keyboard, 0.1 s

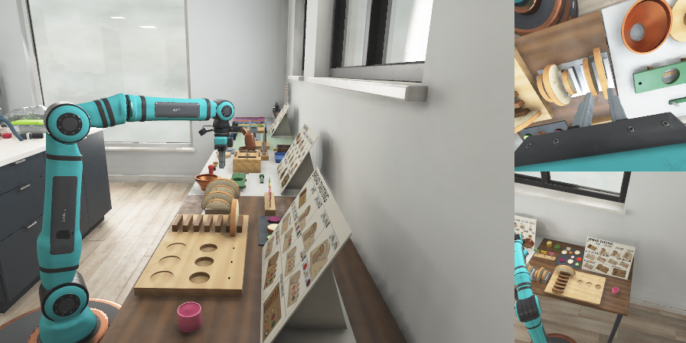R -143 367 1390, 0 100 -1, 3 1 100, 26. Base. Camera 520, 0 27 96, 100 -1 0

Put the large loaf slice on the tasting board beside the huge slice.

-
